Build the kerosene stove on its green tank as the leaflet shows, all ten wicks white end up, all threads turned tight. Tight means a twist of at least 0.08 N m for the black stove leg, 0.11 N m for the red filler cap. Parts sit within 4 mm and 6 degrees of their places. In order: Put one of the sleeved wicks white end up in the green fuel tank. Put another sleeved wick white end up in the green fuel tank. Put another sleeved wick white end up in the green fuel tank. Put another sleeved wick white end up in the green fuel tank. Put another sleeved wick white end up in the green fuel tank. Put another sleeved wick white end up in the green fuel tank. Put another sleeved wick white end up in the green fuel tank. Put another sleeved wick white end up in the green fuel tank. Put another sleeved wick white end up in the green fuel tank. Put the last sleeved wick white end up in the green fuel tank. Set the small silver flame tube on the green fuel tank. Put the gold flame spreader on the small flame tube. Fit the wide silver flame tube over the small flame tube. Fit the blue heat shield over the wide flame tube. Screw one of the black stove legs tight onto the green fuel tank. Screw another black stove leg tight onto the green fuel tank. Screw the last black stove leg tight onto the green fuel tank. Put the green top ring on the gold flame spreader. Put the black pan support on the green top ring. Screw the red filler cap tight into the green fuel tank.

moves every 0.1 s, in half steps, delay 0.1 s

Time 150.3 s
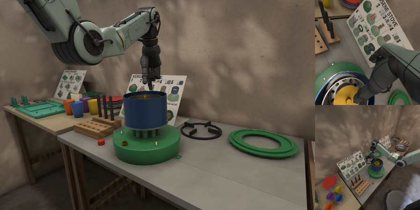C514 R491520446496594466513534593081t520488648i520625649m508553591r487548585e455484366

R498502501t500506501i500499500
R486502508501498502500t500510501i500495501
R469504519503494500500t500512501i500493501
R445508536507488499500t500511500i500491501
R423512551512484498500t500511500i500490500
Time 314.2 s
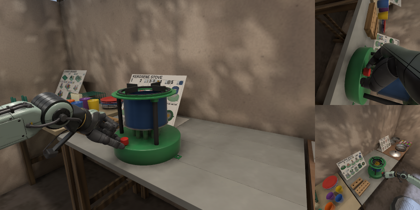C514 R466563393569567527464499593020t520532648i520588650m508554578r486551569e392519279

R520500517500496500500i500492499
R524498516500496500500i500492499
R528498510500496500500i500491499
R528500503500494500500i500490498
R527500497500494500500i501488498
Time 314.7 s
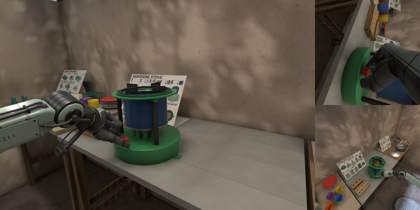C514 R469563396567567531458500591021t519530648i520587650m508553582r486550573e396519283

R518500497500494500500i501487498
R494500527500494500500i501486498
R472502556500494500500
R474502546500494500500
R490500517500494500500i499505501m500500502r500499503
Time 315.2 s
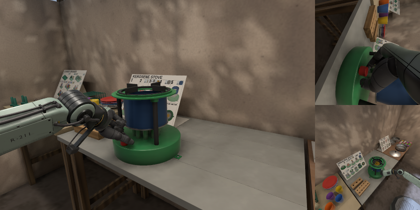C514 R471564402565567536452500588015t519529648i521575649m508553582r486550573e399519288

R493500494500492500500i499508501
R490500482500492500500t502507500
R487502480500492500500t503508500
R483500481500494500500i500502500
R478500485501494502500t504508499
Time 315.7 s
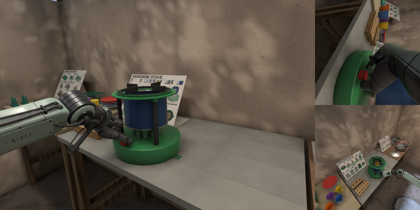C514 R468564402563567540446500584022t517526649i520581650m509553584r486549576e399519287

R475502491499494503500
R474500500498494501500t504510498
R479500502500494500500t504511498
R511502474500492500500t503513498
R541500448501492502500t501512498
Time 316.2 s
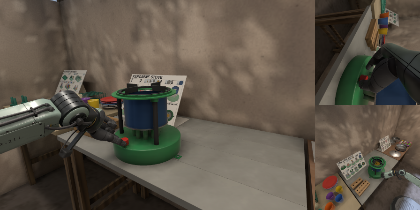C514 R463563399561567543442500582024t520524649i520583650m509553584r486549576e396519284

R537500458501494502500t499503500m500499501
R515498485500494500500t498495501m499500502r500500502
R509500505499494498500t498493501i500494500m499500503
R509500516500494500500i500493500
R513500521500496500500i500493499m500500501
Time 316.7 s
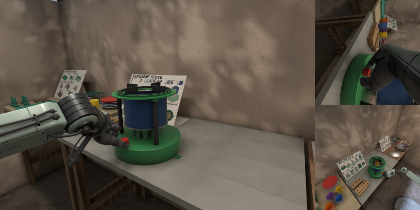C514 R468564392557567548436500577019t521532648i520587650m508553586r486549577e396519284

R518500521499496498500t499499500i499493499
R522500517499494498500i499492499
R524500511500494500500i500491499
R528498505500496500500i501490498
R520500502500494500500i501489498
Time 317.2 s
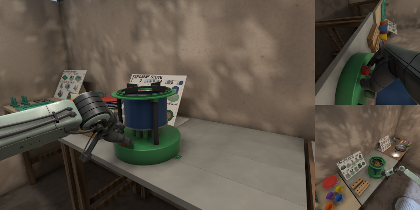C514 R471564397554567551431500573021t520529648i519587651m508553587r486549578e402519289

R489500524500494500500i501488498
R460502543500494500500
R465500535500494500500i500496499
R486500513500492500500i499504500m500500501r500500501
R495500493500492500500t501506500i499506501
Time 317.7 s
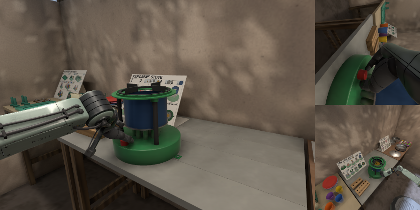C514 R469564404552567554428500569020t519526649i521576649m508553587r486549578e404519292

R497500482501492502500t501508499i499506501
R493500479501494502500t502509499
R491500478500494500500t503508499
R499500478498494501500t503508499
R510498483498494501500t504509499
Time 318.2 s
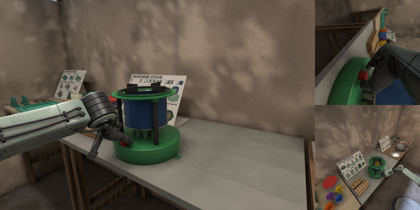C514 R467564401548567557423500564023t517525649i520582650m508553588r486549578e404519291

R509500492t503508499
Rt502505499
R500500500500500500500
Rt501501500
R498500501t501500500
R491502504500498500500t500499500
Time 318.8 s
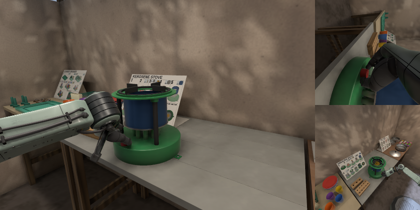C514 R469564398546567559421500561016t521533648i520583650m508553588r486549578e405519292

R483502507500494500500t500499500
R480502500500494500500
R479502492500494500500
R475502493500494500500
R482500493500494500500t502508499
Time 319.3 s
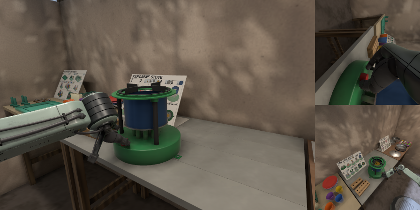C514 R465564398543567561418500558024t519524649i520583650m508553588r486549578e403519291

R518500477501494502500t502510498
R556500463501494502500t501511498
R551500472500494500500t499503500m500500501
R522500491500494500500t499497501r500500501
R506498508500494500500t499496501
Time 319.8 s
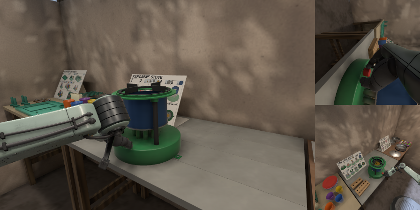C514 R470564392539567564415499552018t520533648i519589650m508553589r486549578e406518292

R501498517497496499500i500493499
R503500523499496498500i500493499
R510500524500496500500
R516500522500496500500i500494500
R520498517500494500500
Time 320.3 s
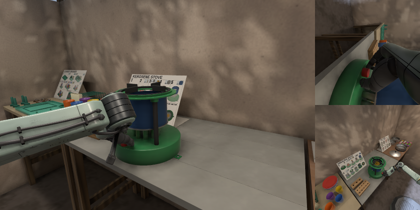C514 R470564396535567565412500548020t520530649i520586650m508552589r486549579e410518295

R524498511500494500500i501492499
R522500510500496500500i501491499
R484502520500496500500i501490498
R447502529499494498500i501490498
R452502520499494498500i500498499
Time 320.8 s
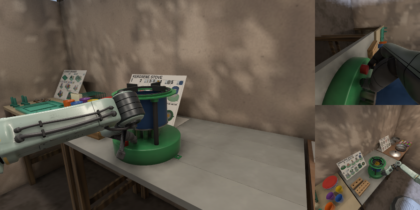C514 R470565401531567567410499543017t520530649i520579649m508552589r486549579e415516299

R483498505502494499500t500501500i499504501
R499500492501494502500i499505501
R506500482501494502500t501509499
R501500478500494500500t502510499i500502500
R497500473500494500500t503509499
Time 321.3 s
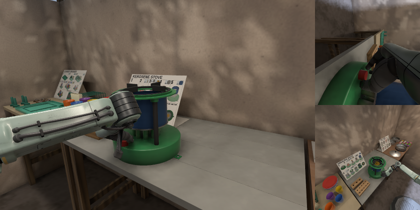C514 R467565402528567569408500538023t518525649i520582650m508553589r486549579e414516299

R491500473500494500500t503509498
R483500477500494500500t504511498
R478500483498494501500
R484502487498494501500t504513498
R523500482500494500500t504515498
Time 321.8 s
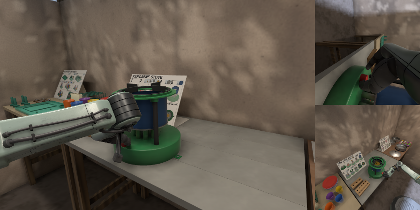C514 R464564396524567570405500533025t519523649i520583650m508553589r486549579e413517297

R562500478501494502500t503515497
R556498485501494502500t500504499
R523500497498494501500t498494501
R504498509499496498500t497492502
R494498518499496498500t498493501i500492499
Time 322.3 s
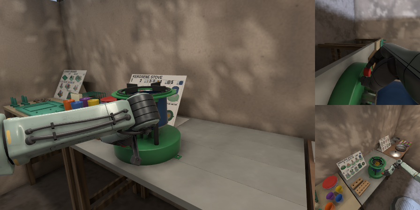C514 R472564393519567572404499526018t521534648i520589651m508553589r486549579e420515300

R498500520499496498500i500492499
R500500526500496500500
R497498523502496499500i499496500
R490500517502496499500i499496500
hold
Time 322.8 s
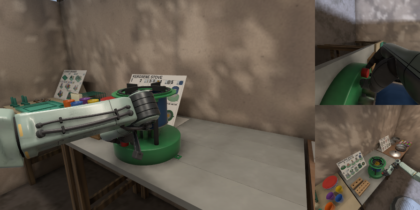C514 R470564397516567573402500521020t520529648i520583650m508553589r486549579e422514303

R496500502
R497498499500500500500i500502500m500500501
hold
R498500501
R491502504i500501500
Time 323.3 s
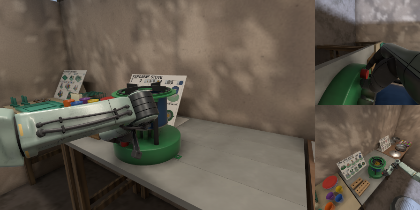C514 R469564398515567573402500521019t520529648i520582650m508553590r486549579e422514303

R484502503
R483500492
R482500484t500503500
R480500484t501506500
R486500487t502508500
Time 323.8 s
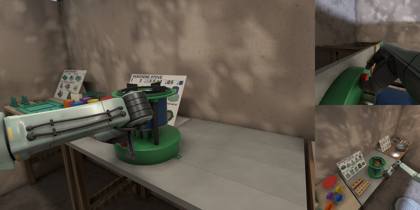C514 R466564397516567573402500521025t518523649i520583650m508553590r486549579e419515301

R525500487t502511499
R564498486t502512499
R554498490t501505499
R521500498t500498500
R501500508
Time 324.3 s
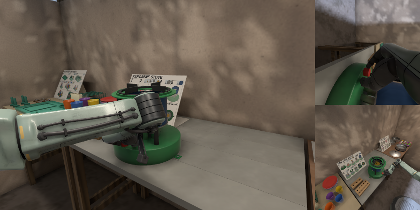C514 R473564393514567573402499520019t520533648i520590651m508553590r486549579e423514302

R493500514t499497500i500491499
R493500520i500491499
R500500526
R508500529i499494499
R514498529499502498500
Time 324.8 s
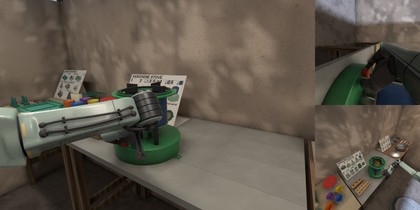C514 R471564396514567573402499520020t519530648i520586650m508553590r486549579e423514303

R520498522i500492499
R517498514i500491499
R478500514i500490498
R442502516i501489498
R448502511i500497499
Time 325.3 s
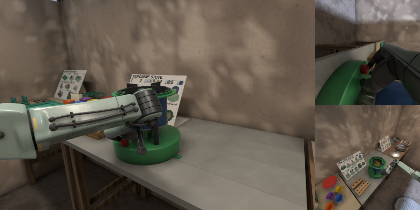C514 R471564401515567572402500520018t519529648i520581650m508552590r486549579e425513306

R479500502i499504501
R499500494i499506501
R507500486t501510499
R505500481t502510499
R503500477t502509499
